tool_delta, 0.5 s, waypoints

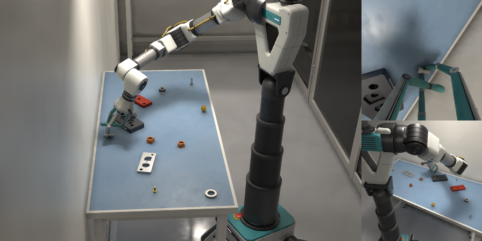R -291 1254 1935, -42 91 -2, -91 -42 -4, 49, tips 0 53 154, 17 10 199, -17 10 200. Base. Camera 2113, 1 52 85, 100 -1 0

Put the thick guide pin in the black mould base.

R500500500500500500476t500500500i492496500m514491499 B500500500
